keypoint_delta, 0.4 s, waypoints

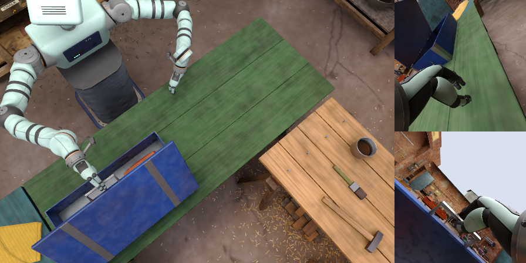R -298 1034 136, 48 66 -59, 41 -75 -51, 0, tips 13 35 104, 17 41 105, 5 36 103. L -88 1398 688, 0 100 0, 36 0 93, 24, tips 13 -21 104, 18 -58 106, 3 -58 105. Base. Camera 1470, 2 95 31, 100 -2 0

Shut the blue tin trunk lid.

R490504509502500501502500501t499520490i499483492m499497498 L499500501500499495503499503t500500500i500500500m500500500
